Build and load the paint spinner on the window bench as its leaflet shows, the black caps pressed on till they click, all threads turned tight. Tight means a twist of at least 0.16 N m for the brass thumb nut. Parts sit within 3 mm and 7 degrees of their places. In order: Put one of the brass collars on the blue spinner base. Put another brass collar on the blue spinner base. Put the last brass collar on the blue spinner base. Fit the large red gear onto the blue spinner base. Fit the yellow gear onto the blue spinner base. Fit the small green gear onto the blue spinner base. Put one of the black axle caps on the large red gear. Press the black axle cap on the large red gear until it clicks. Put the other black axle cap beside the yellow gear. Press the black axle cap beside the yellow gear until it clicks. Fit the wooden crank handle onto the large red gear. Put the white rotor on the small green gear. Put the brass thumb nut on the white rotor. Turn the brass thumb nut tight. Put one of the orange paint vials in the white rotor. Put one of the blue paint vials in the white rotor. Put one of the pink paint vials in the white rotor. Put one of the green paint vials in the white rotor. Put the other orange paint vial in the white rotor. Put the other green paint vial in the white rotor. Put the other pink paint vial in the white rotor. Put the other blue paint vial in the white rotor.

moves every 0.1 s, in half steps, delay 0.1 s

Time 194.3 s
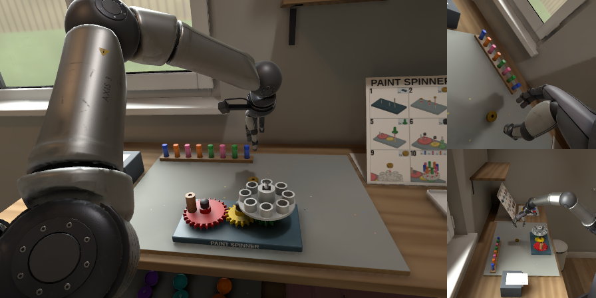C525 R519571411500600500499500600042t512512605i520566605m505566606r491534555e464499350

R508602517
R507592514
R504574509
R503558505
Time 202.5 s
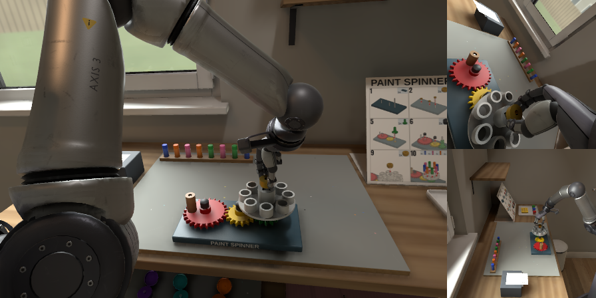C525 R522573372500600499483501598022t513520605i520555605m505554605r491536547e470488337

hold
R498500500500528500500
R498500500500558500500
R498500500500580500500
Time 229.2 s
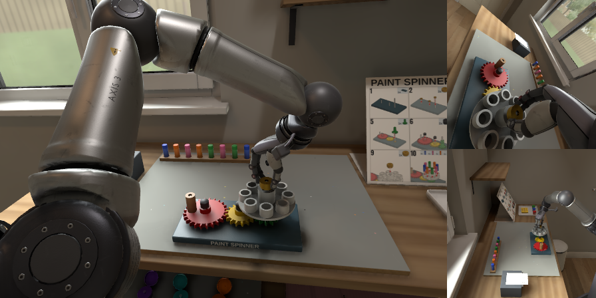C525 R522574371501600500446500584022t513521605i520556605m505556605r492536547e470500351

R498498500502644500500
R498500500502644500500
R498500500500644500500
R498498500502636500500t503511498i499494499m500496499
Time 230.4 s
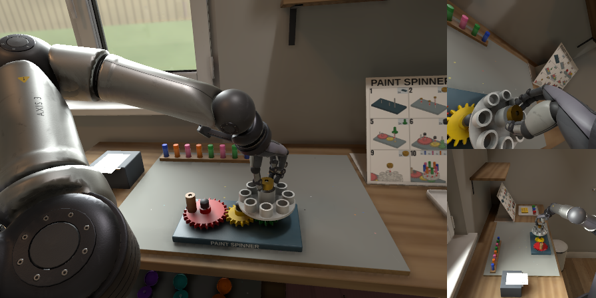C525 R522574371501600501576499565032t513516605i520561606m505561605r492536547e435510349

Rr500499505
hold
Rr500499504
hold
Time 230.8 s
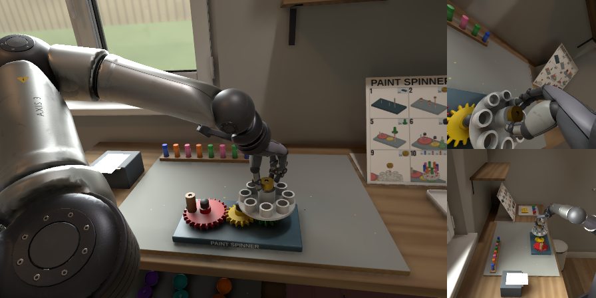C525 R522574372501600501576499565034t513515605i520562606m505562605r492534553e435510349

R499498498
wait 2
R499498498500458500500
R496500499500414500500
R498498500500380500500e610448513
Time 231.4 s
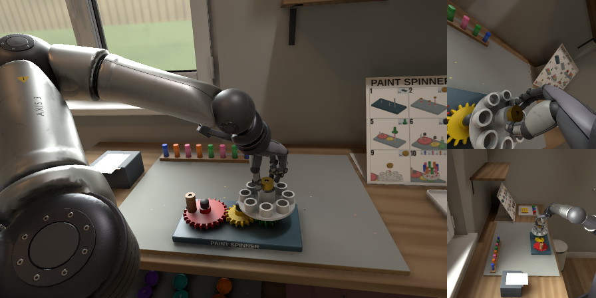C525 R522574371501600500573499568034t513515605i520562606m505562605r492534555e436509349

R500498500500366500500
R499498498502362499500
R499498498502360499500
R499496498502360500500
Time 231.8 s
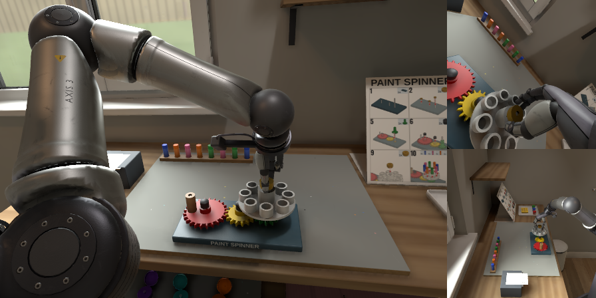C525 R522575372500600499514501599034t513515605i520562606m505562605r492534555e454501351

R499496498502360500500
R499498498500360500500
R499498498500360500500
R499498498500360500500
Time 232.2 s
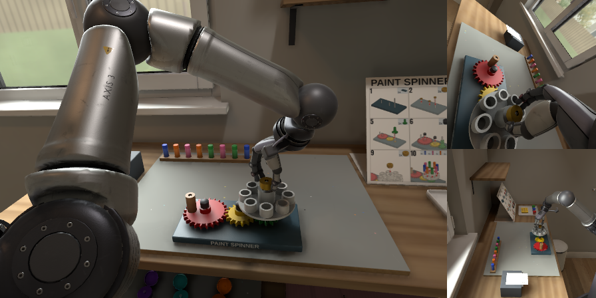C525 R522574372501600500442501581034t513515605i520562606m505562605r492534555e471500351

R499498498500360500500
R499498498500360502500
R499498498500360502500
R499498498500362500500
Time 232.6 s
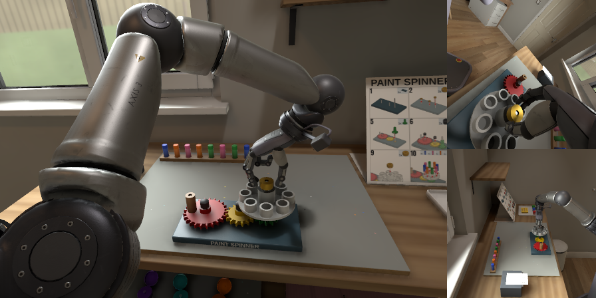C525 R522574371501600500404501527034t513515605i520562606m505562605r492534555e479504353

R499498498500362500500
R499498498500362500500
R499498498498360500500e457502508
R500498500498360500500e431508512
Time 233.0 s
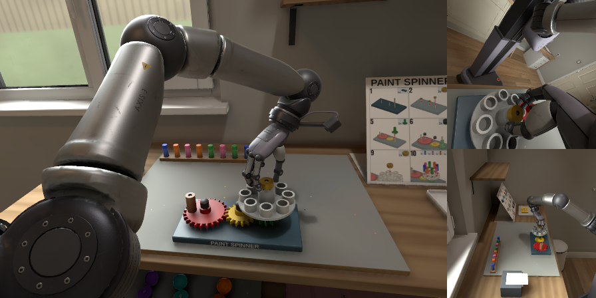C525 R522574371501600501416501445034t513515605i520562606m505562605r492534555e477507355

R500496500498360500500e398528520
R498498500498360500500e370550523
R499498498498366501500t500505500i500495500m500496500e361564519
R496498499498392501500t500506500i500494500m500495500e384560510
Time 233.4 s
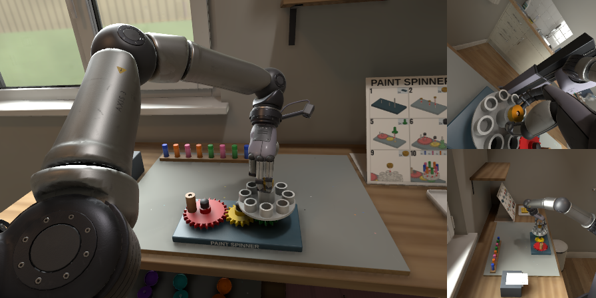C525 R522574371501600501477502403034t513515605i520562606m505562605r492534555e463510358

R499496498498424501500t500506500i500494500m500495500e419548504
R499498498498458500500t500506500i500493500m500495500
Rt500502499i500498499m500499499
Rt500507498i500497499m500498499r500500499
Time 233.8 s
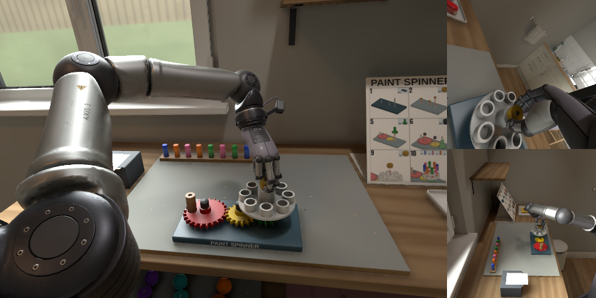C525 R522574371500600500526500404024t513520605i520557606m505557606r492534555e448518359

R499498498500506500500t500513496i499495498m500496498r500500498
R499498498502542500500t500516496i499493498m500494498r500500497
R499498498502586500500t500514496
R499498498502618500500t501514496i499493498m500493498r500500498
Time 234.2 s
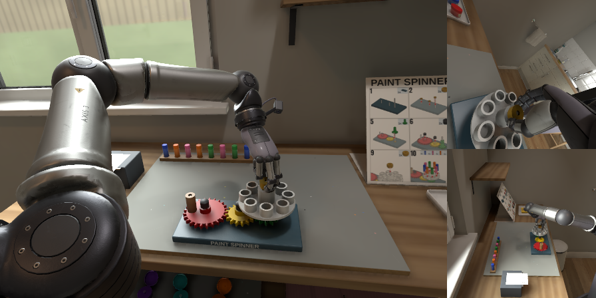C525 R522575371501600500524500403022t513522604i520556605m505557605r492534554e448519360

R497498497500634500500r500500498e600506519
R497496497500640500500r500500498e602486505
R499496498500642502500r500500498e605456485
R498496500500642502500e604428462
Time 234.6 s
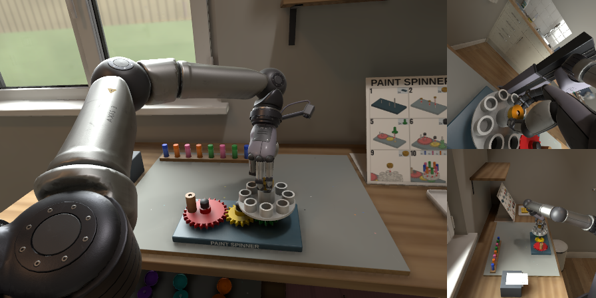C525 R522575371501600501458502409022t513522604i520556605m505557605r492534551e463520363

R496496499500644502500r500500498e596416446
R496498499500644502500e577418441
R496498501500644502500
R496498501500644502500r500501499
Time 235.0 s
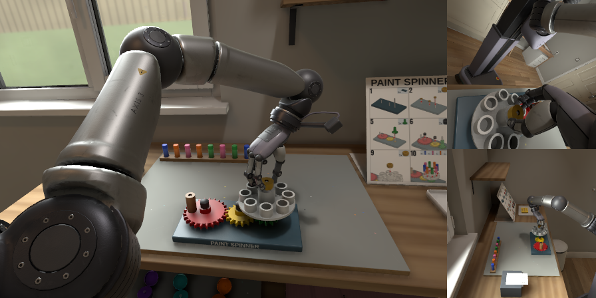C525 R522575371501600501406501465022t513522604i520556605m505557605r492534549e477508356

R496498501500644500500
R498498501500644500500e470470480
R498498501502642500500
R500498502502642500500r500501499
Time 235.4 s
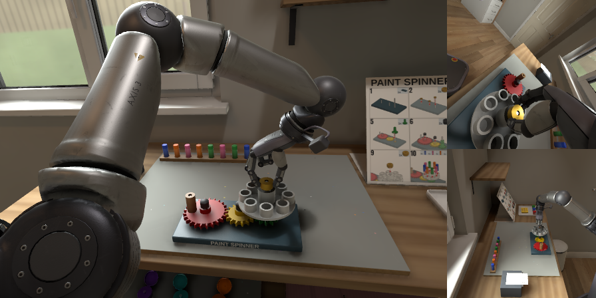C525 R522575371501600500409501541022t513522604i520555605m505557605r492535548e477502352

R500498502502644500500
R500498502500644500500
R500498502500644500500
R500498500500642500500
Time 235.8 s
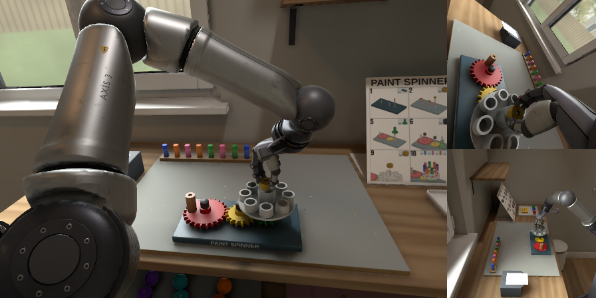C525 R522575371501600500464500593022t513521604i520555605m505556605r492535547e466499350

R500498500502642500500
R500498500502644499500
R500498500502636499500t501511497i499495499m500495498r500501500
R500498500502600499500t500504500i500498500m500498500r500501500
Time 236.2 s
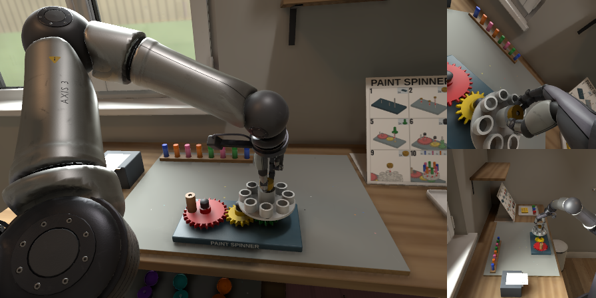C525 R522575371500600500540500592022t513521604i520555605m505556605r492535547e447504350

R500498498502558499500t500499500i500501500m500501500r500499500
Rt500498500i500502500m500502500r500499500
R500498498t501497500i500504500m500503500
Rt501496500i500505500m500504500
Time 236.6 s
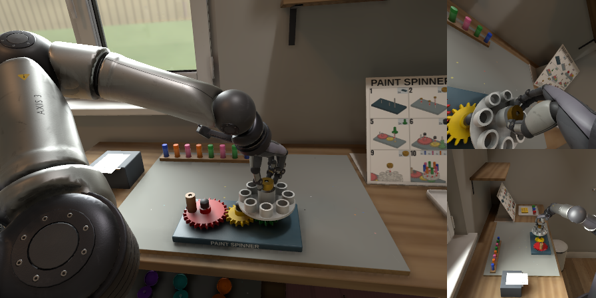C525 R522575371500600501575499566025t512519605i521556605m505558605r492535547e436509349

hold
Rt500498500i500503500m500503500r500499502
Rr500499504
Ri499501500r500500506
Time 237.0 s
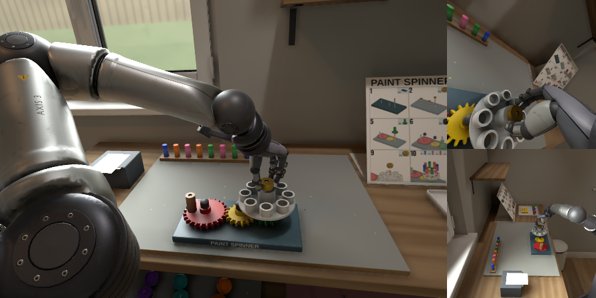C525 R522575371501600501576499565033t513516605i521561605m505562605r492535547e435509349

Rr500499505
Rr500500504
hold
Rr500500502
